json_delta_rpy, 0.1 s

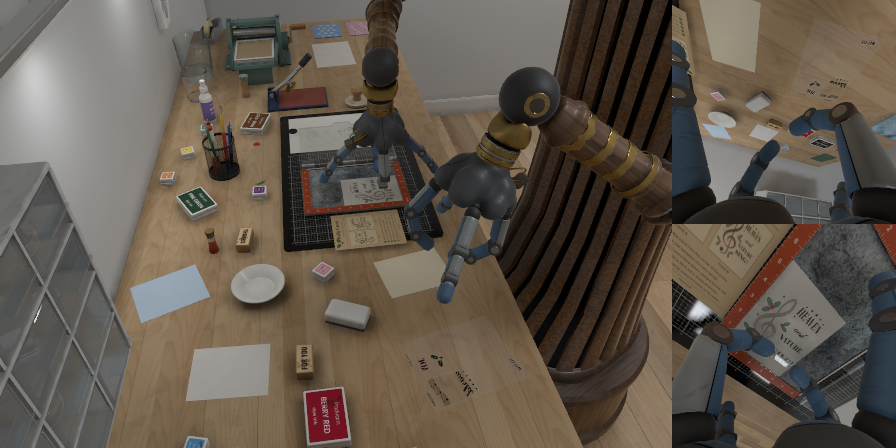R 395 -285 33, 1 2 -100, -49 -87 -2, 36, tips 0 -31 163, 136 0 165, 0 25 162, -137 0 165. L 586 120 188, 42 -10 -90, -62 69 -37, 26, tips 0 23 163, 146 0 158, 0 -23 163, -144 0 159. Base. Camera 1074 587 809, -41 -65 -64, -83 56 -5

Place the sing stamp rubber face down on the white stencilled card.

{"right": {"position": {"x": 0.0, "y": -0.2, "z": -5.6}, "grip": 0.17}}
